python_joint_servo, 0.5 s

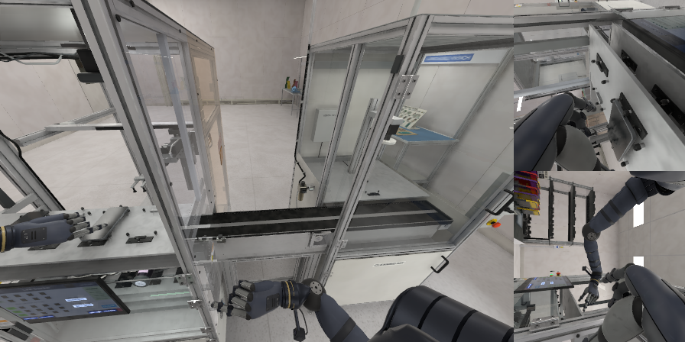R joints -27 14 2 122 110 -59 -143, 360 -87 293, 79 56 -25, -36 76 55, 72, tips 15 -12 123, 15 105 123, 6 43 74, -10 40 66, -22 39 60. L joints 51 21 2 60 70 -88 -130, 715 266 387, 77 -25 -58, 32 95 2, 72, tips 15 12 123, 15 -106 123, 6 -43 74, -10 -40 66, -22 -39 60. Torso joints 939. Base. Head -29 32. Camera 129 -43 823, 75 -41 -52, -48 -88 0
right.servo_j([-0.475, 0.247, 0.035, 2.122, 1.915, -1.034, -2.499])
right.gripper.move(0.072)
right.move_thumb(0.015, -0.012, 0.123)
right.move_index(0.015, 0.105, 0.123)
right.move_middle(0.006, 0.043, 0.074)
right.move_ring(-0.010, 0.040, 0.066)
right.move_little(-0.022, 0.039, 0.060)
left.servo_j([0.892, 0.365, 0.028, 1.054, 1.229, -1.534, -2.262])
left.gripper.move(0.072)
left.move_thumb(0.015, 0.012, 0.123)
left.move_index(0.015, -0.106, 0.123)
left.move_middle(0.006, -0.043, 0.074)
left.move_ring(-0.010, -0.040, 0.066)
left.move_little(-0.022, -0.039, 0.060)
torso.move(0.939)
base.move(0.000, 0.000, 0.000)
head.move(-0.499, 0.550)

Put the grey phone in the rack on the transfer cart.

right.servo_j([-0.473, 0.248, 0.034, 2.121, 1.916, -1.034, -2.498])
right.move_thumb(0.015, -0.013, 0.122)
right.move_index(0.015, 0.106, 0.123)
right.move_middle(0.006, 0.044, 0.074)
right.move_ring(-0.010, 0.040, 0.065)
right.move_little(-0.021, 0.039, 0.060)
left.servo_j([0.981, 0.339, -0.010, 0.878, 1.242, -1.565, -2.357])
left.move_thumb(0.015, 0.013, 0.123)
left.move_index(0.015, -0.106, 0.124)
left.move_little(-0.021, -0.039, 0.060)
